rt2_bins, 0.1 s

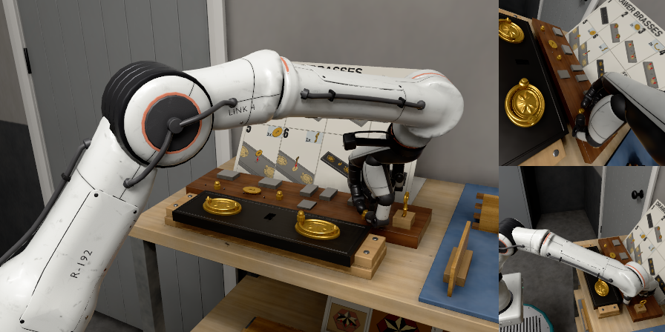R 673 -222 25, 0 1 -100, 77 64 0, 8, tips 24 45 154, 25 88 157, 8 61 106, -14 57 94, -30 55 85. Base. Camera -158 -458 471, 80 47 -37, 50 -87 -3

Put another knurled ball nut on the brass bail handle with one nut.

0 128 128 128 128 128 128 249 128 130 128 128 126 128 128 128 128 128 128 128 128 128 128 128 128 128
